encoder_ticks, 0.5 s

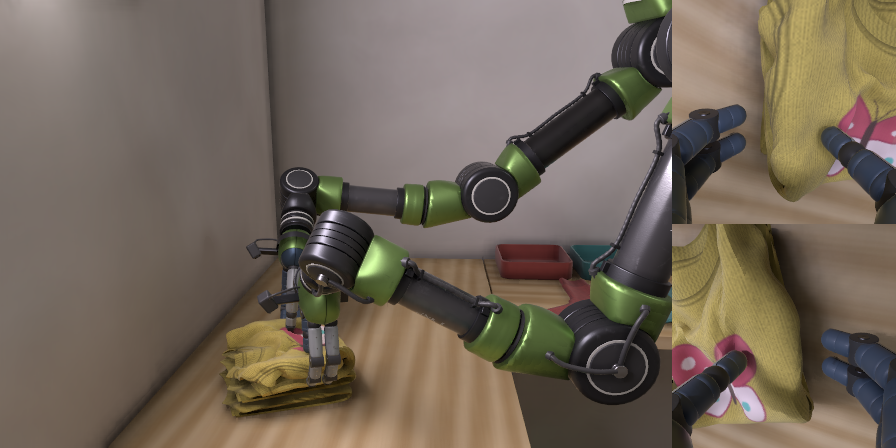R joints -17 46 52 56 -94 88, 669 90 76, 1 28 -96, 37 -89 -26, 55, tips 0 -37 145, 12 36 146, -12 36 147. L joints 14 12 107 50 -92 122, 577 228 75, 16 -19 -97, 52 -82 25, 55, tips 0 37 146, 12 -36 147, -12 -36 146. Torso joints 540. Base. Camera 283 991 467, 31 -92 -23, -95 -31 -3
1857,2566,2639,2680,979,3054,55,0,-37,145,12,36,146,-12,36,147,2210,2184,3263,2614,1003,3436,55,0,37,146,12,-36,147,-12,-36,146,540,0,0,2048

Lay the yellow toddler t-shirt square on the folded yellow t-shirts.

1857,2569,2685,2684,951,3095,55,0,-37,145,12,36,146,-12,36,147,2210,2205,3293,2616,971,3474,55,0,37,145,12,-35,146,-12,-36,146,540,0,0,2048
